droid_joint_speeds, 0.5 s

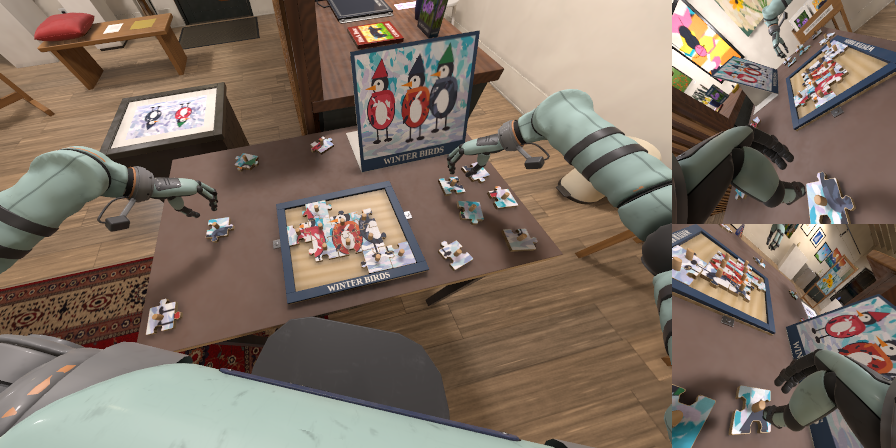R joints 67 50 -50 62 126 -81 -36, 610 -239 69, -1 0 -100, 27 96 0, 26, tips 13 20 105, 20 58 105, 5 59 105. L joints -14 74 19 120 113 -69 -8, 370 368 105, 0 -1 -100, -72 69 -1, 26, tips 13 -20 105, 20 -58 106, 5 -59 106. Torso joints 220. Camera 144 -5 529, 48 12 -87, 18 -98 -4

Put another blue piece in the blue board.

[0.00, -0.02, 0.01, -0.03, 0.01, -0.01, -0.03, 0.67, 0.000, 0.000, 0.000, 0.000, 0.000, 0.000, 0.000, 0.000, 0.000, -0.08, 0.00, 0.12, -0.05, 0.03, -0.03, 0.02, 0.67, 0.000, 0.000, 0.000, 0.000, 0.000, 0.000, 0.000, 0.000, 0.000, 0.000]
